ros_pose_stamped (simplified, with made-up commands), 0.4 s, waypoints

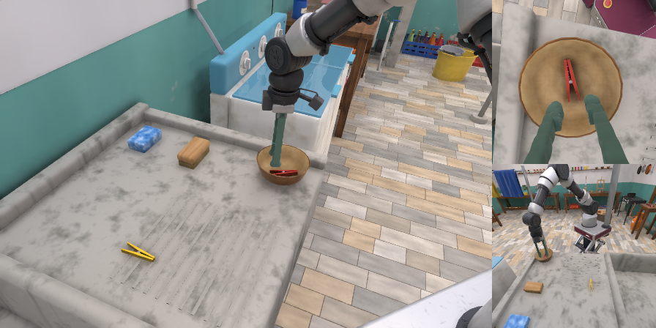R 600 91 71, 0 0 -100, -93 38 0, 29. Camera 16 434 582, 71 -32 -63, -38 -92 4
pose: {position: {x: 0.5999, y: 0.0906, z: 0.0711}, orientation: {x: -0.558, y: 0.830, z: 0.001, w: 0.003}}
gripper: {position: 0.0293}

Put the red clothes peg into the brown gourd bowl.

pose: {position: {x: 0.5949, y: 0.0799, z: 0.1494}, orientation: {x: -0.556, y: 0.831, z: 0.004, w: 0.001}}
